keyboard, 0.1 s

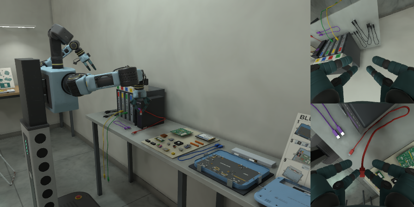R -95 405 1484, 5 100 3, 100 -5 3, 37, tips 19 -27 111, 19 26 111, -19 12 130, -19 -12 130. L -488 188 1884, 50 85 17, -32 0 95, 37, tips 19 26 111, 19 -26 111, -19 -19 131, -19 18 131. Base. Camera 1324, 0 24 97, 100 1 0

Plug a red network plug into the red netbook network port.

R> a3 r15 s1 i1 q6 l2 x1 L> x1
